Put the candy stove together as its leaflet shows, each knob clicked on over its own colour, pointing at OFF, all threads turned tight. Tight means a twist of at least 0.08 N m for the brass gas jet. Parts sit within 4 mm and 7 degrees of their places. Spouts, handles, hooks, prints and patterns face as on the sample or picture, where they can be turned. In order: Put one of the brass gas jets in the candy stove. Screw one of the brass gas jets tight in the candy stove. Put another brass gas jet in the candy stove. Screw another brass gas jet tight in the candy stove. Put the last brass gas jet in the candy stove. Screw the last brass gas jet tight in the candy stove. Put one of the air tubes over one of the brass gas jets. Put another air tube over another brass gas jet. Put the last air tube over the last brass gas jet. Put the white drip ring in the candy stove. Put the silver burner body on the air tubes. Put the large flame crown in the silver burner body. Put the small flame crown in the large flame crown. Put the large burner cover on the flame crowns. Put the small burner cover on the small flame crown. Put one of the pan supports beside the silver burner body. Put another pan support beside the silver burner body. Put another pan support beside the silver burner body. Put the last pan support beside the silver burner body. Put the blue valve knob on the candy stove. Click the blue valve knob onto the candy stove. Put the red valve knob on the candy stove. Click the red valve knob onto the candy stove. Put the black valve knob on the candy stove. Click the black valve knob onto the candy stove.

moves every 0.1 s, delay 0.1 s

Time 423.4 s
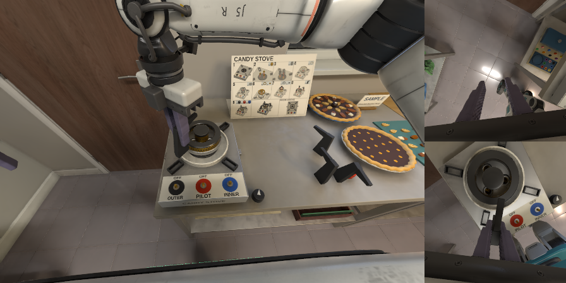C549 R478575313500600500580500440014e552510302 L384570287500600500580500560044e363533222

R489534501500505500500
R497525501500503500500
R500513501
hold
hold
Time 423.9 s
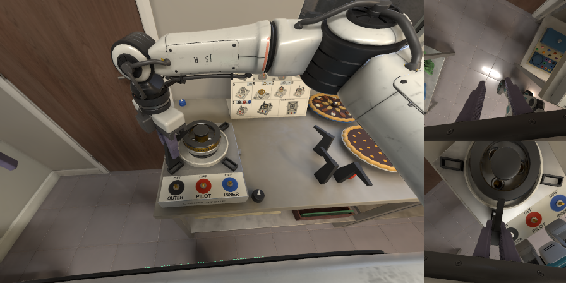C549 R470590314500600500575500434014e545517303 L384570287500600500580500560044e363533222

hold
R501506500
R501512500500501501500
R501513500
R500510500500500500500
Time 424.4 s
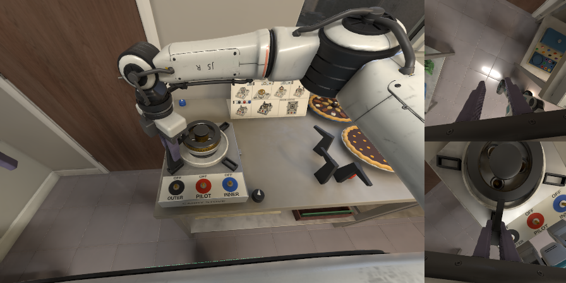C549 R471594314499600500575501434014e545519303 L384570287500600500580500560044e363533222

R500509499
R500507499
R500504500
hold
hold
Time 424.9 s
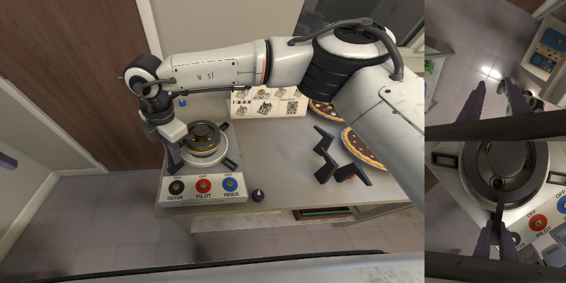C549 R471598314499600500575501434014e545521304 L384570287500600500580500560044e363533222

hold
R500499500
hold
hold
hold
R500500500500500500515
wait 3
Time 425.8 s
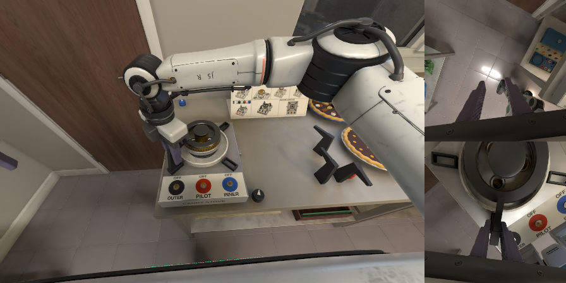C549 R471597314499600500575501434029e545521304 L384570287500600500580500560044e363533222

hold
hold
hold
hold
hold
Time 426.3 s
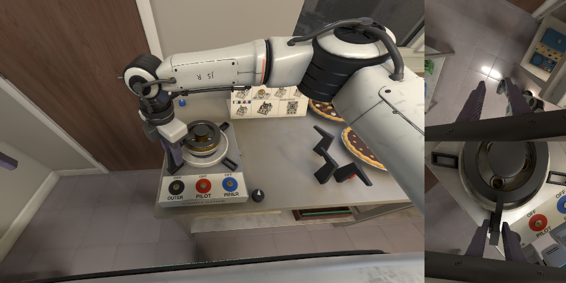C549 R471597314499600500575501434029e545521304 L384570287500600500580500560044e363533222

hold
hold
R500489500
R500475500
R501461501500502500500
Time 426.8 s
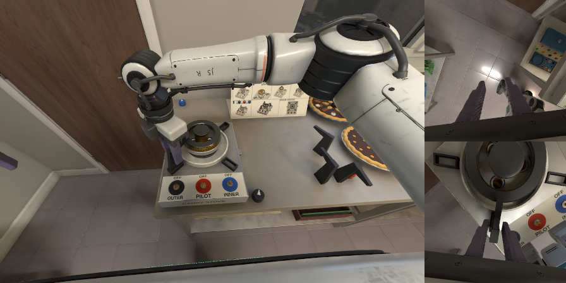C549 R471594314499600500575501434029e545520304 L384570287500600500580500560044e363533222

R506455501500505500504
R524467505500511500500
R542486508499517500500
R552499510499520500500
R554503511499520500500
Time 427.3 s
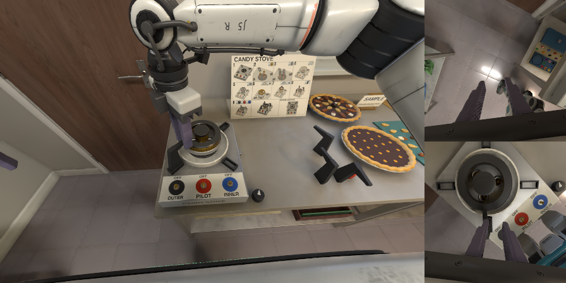C549 R483579316499600500560501420033e555511303 L384570287500600500580500560044e363533222

R554503511500519499500e549497495
R554504511500519499500e547498492
R554504511499520499500e546501489
R554504511499520499500e544503487
R554504511500519500500e543504484
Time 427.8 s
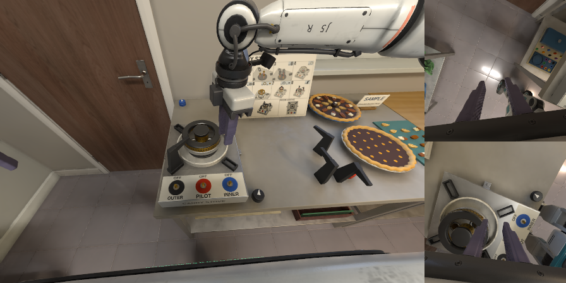C549 R513581323499600500527500404033e583511300 L384570287500600500580500560044e363533222

R554504511500519500500e541504482
R554504510499519499500
R554504511499520499500
R554504511500520499500
R554504511500519499500
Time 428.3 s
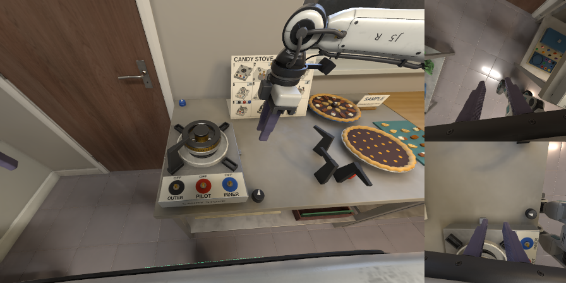C549 R543583329499600500489500401033e605515289 L384570287500600500580500560044e363533222

R554503511500519499500
R554504511500520499500e523505478
R554504511500520499500
R553503511500519499500
R554504511500519499500
